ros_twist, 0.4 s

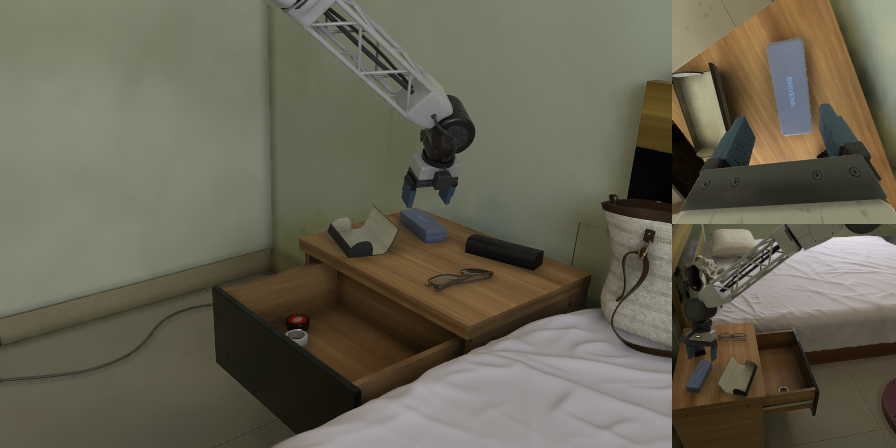R 1100 478 263, -8 37 -93, 98 20 0, 80. Camera 699 -898 720, 14 93 -35, 99 -14 1

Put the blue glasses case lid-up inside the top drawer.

twist: {linear: {x: 0.020, y: 0.019, z: -0.002}, angular: {x: 0.03, y: 0.00, z: -0.02}}
gripper: {position: 0.080}
